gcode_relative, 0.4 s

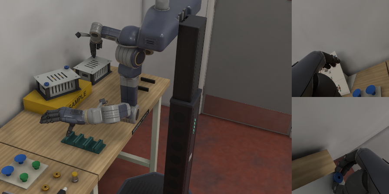R 570 -321 955, 0 0 -100, 53 -85 0, 21, tips 15 30 124, 24 66 125, 6 66 125, -10 42 56, -22 42 51. L 262 519 1076, 61 21 -77, -72 -26 -64, 96, tips 15 12 123, 21 -106 124, 4 -106 125, -13 -107 122, -28 -104 102. Base. Camera -513 1530 2009, 31 -79 -54, -92 -39 4

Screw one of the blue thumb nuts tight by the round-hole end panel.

T1 G91 G1 X-0.9 Y-1.1 Z-0.3 A0.1 B0.3 C46.0 S21.1
T2 G91 G1 X-0.3 Y-0.6 Z0.3
